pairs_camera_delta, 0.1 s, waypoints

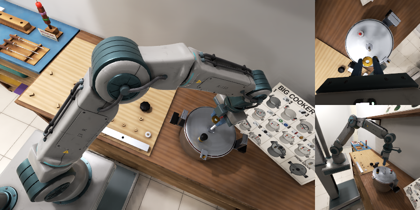R 225 53 657, -13 46 88, 35 85 -39, 29. Base. Camera 1626, 11 -45 -88

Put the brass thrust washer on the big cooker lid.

position x=+18 y=+4 z=+4 rotation rx=-0.1 ry=+0.6 rz=+0.2 grip=-1 | base forward=+0 left=+0 turn_left=+0.0
